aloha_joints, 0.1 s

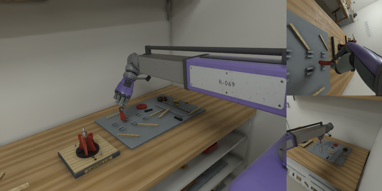R joints 8 85 287 39 -105 -151, 771 19 97, 27 31 -91, -75 66 0, 0, tips 14 41 121, 16 59 122, 6 36 83, -8 29 70, -16 30 60. Torso joints 698. Base. Camera 7 442 498, 75 -54 -37, -61 -79 -7
[0.139, 1.492, 0.287, 0.676, -1.835, -2.642, 0.00, 0.014, 0.041, 0.121, 0.016, 0.059, 0.122, 0.006, 0.036, 0.083, -0.008, 0.029, 0.070, -0.016, 0.030, 0.060, 0.698, 0.000, 0.000, 0.000]

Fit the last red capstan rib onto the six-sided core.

[0.139, 1.497, 0.287, 0.677, -1.840, -2.637, 0.00, 0.020, 0.073, 0.104, 0.022, 0.030, 0.109, 0.007, 0.035, 0.079, -0.008, 0.028, 0.066, -0.016, 0.030, 0.059, 0.698, 0.000, 0.000, 0.000]
